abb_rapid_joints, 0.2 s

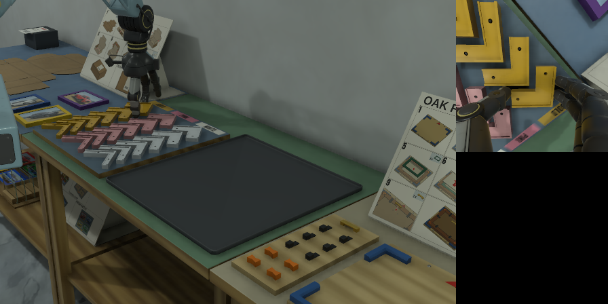R joints -55 61 -10 74 13 44 -18, 588 629 40, 1 3 -100, 51 86 3, 82, tips 0 -53 176, 30 51 178, 0 52 178, -30 109 169. Torso joints 561. Base. Camera 117 -1204 693, 36 85 -40, 92 -39 1
MoveAbsJ [-55.4,60.9,-9.6,74.2,13.0,44.5,-17.7], vmax, fine, tool0;
g_MoveTo 82.3;
Set_thumb [0.0,-53.1,175.9];
Set_index [30.3,51.5,178.0];
Set_middle [0.0,52.5,178.3];
Set_ring [-30.3,108.7,168.6];
Set_torso [561.4];
Set_base [0.0,0.0,0.0];

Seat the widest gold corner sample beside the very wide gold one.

MoveAbsJ [-55.2,60.8,-9.5,74.6,13.2,43.8,-17.9], vmax, fine, tool0;
g_MoveTo 84.4;
Set_thumb [0.0,-53.6,176.0];
Set_index [30.3,52.5,178.0];
Set_middle [0.0,53.4,178.3];
Set_ring [-30.3,108.0,169.2];
Set_base [0.1,0.0,0.0];
